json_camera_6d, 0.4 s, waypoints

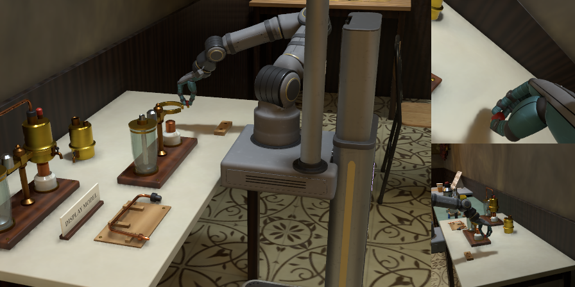R -93 -138 1894, 1 93 37, -83 -20 52, 7, tips 12 30 103, 20 47 106, 5 52 104. Base. Camera 733, -3 -92 -40
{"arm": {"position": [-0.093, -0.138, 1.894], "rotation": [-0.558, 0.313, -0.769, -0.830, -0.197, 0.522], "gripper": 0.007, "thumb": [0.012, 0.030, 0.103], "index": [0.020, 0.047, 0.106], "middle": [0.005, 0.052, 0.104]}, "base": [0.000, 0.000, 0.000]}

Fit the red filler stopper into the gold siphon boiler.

{"arm": {"position": [-0.206, -0.143, 1.846], "rotation": [-0.721, 0.263, -0.641, -0.693, -0.268, 0.669], "gripper": 0.000, "thumb": [0.015, 0.042, 0.099], "index": [0.017, 0.036, 0.101], "middle": [0.005, 0.048, 0.102]}, "base": [0.000, 0.000, 0.000]}
